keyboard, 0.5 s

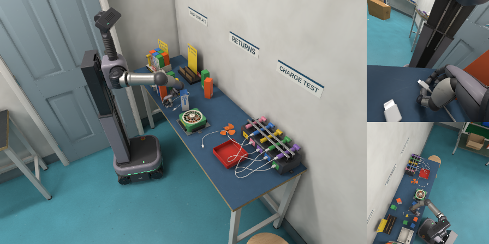R -234 1261 1517, -9 93 -35, -97 0 25, 7, tips 15 23 90, 16 49 92, 6 37 54, -8 34 49. Base. Camera 1260, -6 69 73, 100 9 0

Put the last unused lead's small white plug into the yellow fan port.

> f1 z3 thumb 0 2 0 index 0 5 0 middle 0 0 7 ring 0 0 6
